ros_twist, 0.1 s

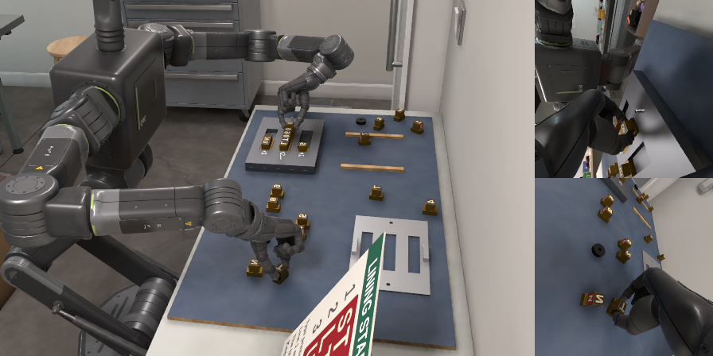R 478 -393 917, 23 -11 -97, 43 90 0, 10, tips 15 28 124, 15 61 126, 6 44 74, -10 40 66, -21 39 59. L 417 141 934, -3 -63 -78, 100 -1 -3, 7, tips 15 -32 124, 15 -62 126, 7 -45 62, -10 -42 56, -22 -42 51. Base. Camera 639 -1217 1670, -18 82 -55, 98 18 -5

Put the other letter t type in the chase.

right_twist: {linear: {x: 0.000, y: 0.000, z: 0.000}, angular: {x: 0.00, y: 0.00, z: 0.00}}
right_gripper: {position: 0.000}
right_thumb: {thumb_x: 0.004, thumb_y: 0.053, thumb_z: -0.010}
right_index: {index_x: 0.005, index_y: -0.029, index_z: -0.013}
right_middle: {middle_x: 0.000, middle_y: 0.000, middle_z: 0.000}
right_ring: {ring_x: 0.001, ring_y: 0.003, ring_z: -0.017}
right_little: {little_x: -0.001, little_y: 0.005, little_z: -0.010}
left_twist: {linear: {x: -0.010, y: -0.002, z: -0.016}, angular: {x: 0.28, y: -0.05, z: -0.01}}
left_gripper: {position: 0.000}
left_thumb: {thumb_x: 0.000, thumb_y: 0.000, thumb_z: 0.000}
left_index: {index_x: 0.000, index_y: 0.000, index_z: 0.000}
left_middle: {middle_x: 0.000, middle_y: 0.000, middle_z: 0.000}
left_ring: {ring_x: 0.000, ring_y: 0.000, ring_z: 0.000}
left_little: {little_x: 0.000, little_y: 0.000, little_z: 0.000}
cmd_vel: {linear: {x: 0.000, y: 0.000}, angular: {z: 0.00}}
